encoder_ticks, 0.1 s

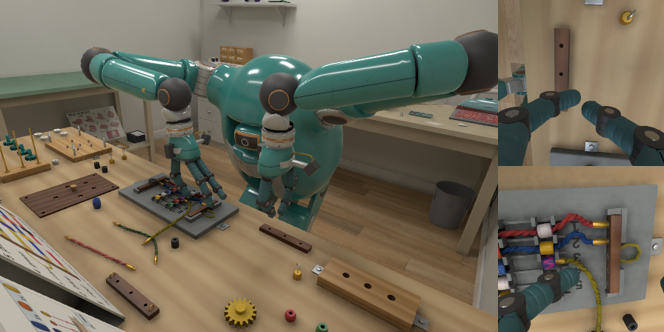R joints 123 47 -80 116 98 -76 6, 405 15 54, 0 13 -99, 1 99 13, 85, tips 0 -10 144, 12 102 130, -12 82 143. L joints 150 90 -114 131 -69 77 62, 381 243 93, -7 0 -100, 100 0 -7, 48, tips 0 9 145, 12 -9 146, -12 -103 128. Torso joints 356. Base. Camera 851 517 434, -73 -54 -42, -60 80 4
3451,2583,1132,3363,3160,1182,2111,85,0,-10,144,12,102,130,-12,82,143,3754,3075,747,3537,1269,2927,2753,48,0,9,145,12,-9,146,-12,-103,128,356,0,0,2048

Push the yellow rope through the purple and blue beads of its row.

3453,2575,1128,3354,3159,1185,2110,85,0,-10,144,12,104,128,-12,82,143,3754,3075,747,3536,1268,2926,2753,48,0,9,145,12,-8,146,-12,-103,128,356,0,0,2048
